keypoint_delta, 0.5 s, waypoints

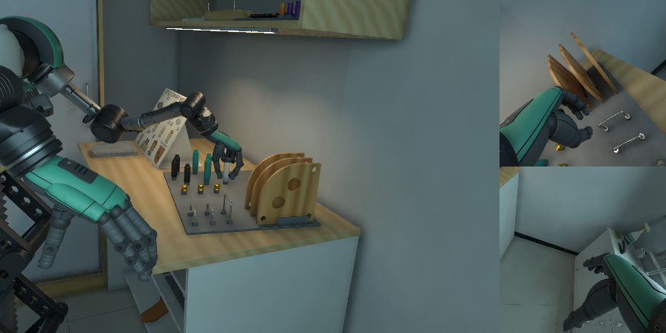R -163 268 445, 0 100 0, 100 0 10, 96, tips 15 -12 123, 21 106 124, 4 106 125, -13 107 122, -28 104 102. L -38 370 1137, -1 100 1, -95 -1 -32, 19, tips 15 -30 124, 24 -64 126, 6 -64 125, -10 -40 66, -21 -39 60. Base. Camera 1303, 2 29 96, 100 -8 0

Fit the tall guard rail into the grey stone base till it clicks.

R500500500 L511553470499501497508500499t500500500i500500499m500500500r500500500l500500500 B500500500
